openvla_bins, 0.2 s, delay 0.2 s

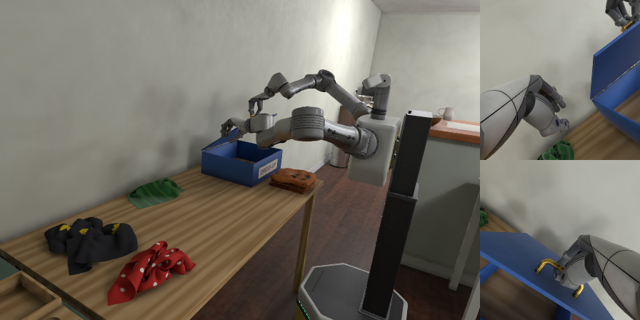R 80 -237 1767, -9 94 31, -86 -23 44, 0, tips 18 48 132, 22 58 136, 6 53 134, -12 60 131. L -49 -108 1509, -48 63 61, 56 75 -34, 23, tips 15 -31 134, 25 -70 136, 6 -70 135, -12 -71 132. Base. Camera 1426, 7 -95 -31

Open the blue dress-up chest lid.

117 115 130 127 130 123 0 128 128 128 128 128 128 128 128 128 128 128 128 128 128 128 128 128 128 57 128 128 128 128 128 128 128 128 128 128 128 128 128 128 128
